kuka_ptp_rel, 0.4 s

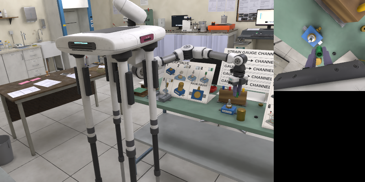R joints 36 104 100 71 74 86 -157, 443 -589 135, 1 0 -100, 78 -62 0, 20. Torso joints 673. Base. Camera -995 -805 696, 77 53 -35, 54 -84 -7

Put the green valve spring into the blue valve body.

PTP_REL {A1 -5.44, A2 0.60, A3 -0.20, A4 9.62, A5 0.36, A6 -2.40, A7 -3.82}
GRIP(16.5)
